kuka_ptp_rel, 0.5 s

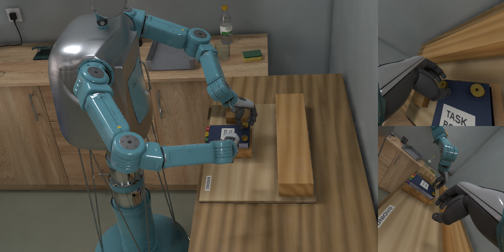R joints 64 60 -77 85 135 -52 -81, 474 -233 1001, 7 34 -94, 19 92 34, 21, tips 15 29 125, 24 64 126, 6 65 125. L joints 72 5 -94 77 38 -97 118, 511 41 933, 0 -1 -100, -73 -68 1, 29, tips 16 -25 124, 24 -68 125, 6 -69 126. Torso joints 401. Base. Camera 599 -1634 2138, -15 80 -58, 99 11 -10

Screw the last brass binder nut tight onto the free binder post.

R: PTP_REL {A1 0.03, A2 -0.04, A3 -0.04, A4 0.06, A5 -0.09, A6 0.08, A7 0.10}
R: GRIP(21.2)
L: PTP_REL {A1 -0.40, A2 -12.50, A3 4.42, A4 -25.67, A5 7.71, A6 -7.50, A7 16.96}
L: GRIP(13.6)
L: SET_thumb({thumb_x -0.8, thumb_y -9.9, thumb_z 1.0})
L: SET_index({index_x 0.0, index_y 10.4, index_z 1.0})
L: SET_middle({middle_x 1.0, middle_y 6.3, middle_z -0.1})
